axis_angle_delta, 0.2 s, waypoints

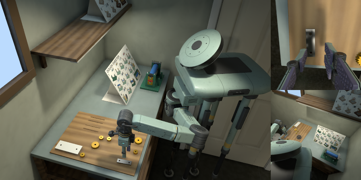R 574 276 88, -1 -1 -100, -33 -94 1, 35. Base. Camera 653 1026 1082, -13 -78 -61, -99 14 3

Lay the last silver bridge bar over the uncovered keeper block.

position: 0.7 1.1 -0.2; rotation: 0.85 -0.52 -0.02 0.6
base: 0.0 0.0 0.0
